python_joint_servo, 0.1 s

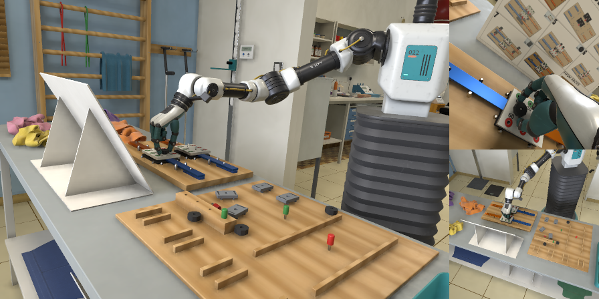R joints 24 56 59 47 -56 5, 455 -705 59, 0 0 -100, 87 -50 0, 15, tips 8 27 124, 23 69 126, 6 45 69, -10 42 62, -22 40 56. Torso joints 332. Base. Camera 1320 -193 315, -91 -33 -24, -36 93 7
arm.servo_j([0.425, 0.973, 1.026, 0.816, -0.971, 0.094])
arm.gripper.move(0.015)
arm.move_thumb(0.008, 0.027, 0.124)
arm.move_index(0.023, 0.069, 0.126)
arm.move_middle(0.006, 0.045, 0.069)
arm.move_ring(-0.010, 0.042, 0.062)
arm.move_little(-0.022, 0.040, 0.056)
torso.move(0.332)
base.move(0.000, 0.000, 0.000)

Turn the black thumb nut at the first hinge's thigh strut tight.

arm.gripper.move(0.004)
arm.move_thumb(-0.001, 0.035, 0.123)
arm.move_index(0.031, 0.061, 0.125)
arm.move_ring(-0.010, 0.042, 0.063)
arm.move_little(-0.021, 0.040, 0.055)
